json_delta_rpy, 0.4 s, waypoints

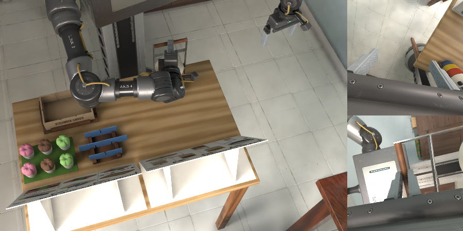R 336 33 303, -89 44 -6, 6 -1 -100, 13. L 496 394 331, 0 0 -100, 0 -100 0, 110. Base. Camera 1167 -431 1475, -42 25 -87, 46 89 3

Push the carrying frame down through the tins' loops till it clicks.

{"right": {"position": {"x": 0.0, "y": -0.3, "z": -10.9}, "grip": 0.00}, "left": {"position": {"x": -0.1, "y": 0.0, "z": 0.0}}}
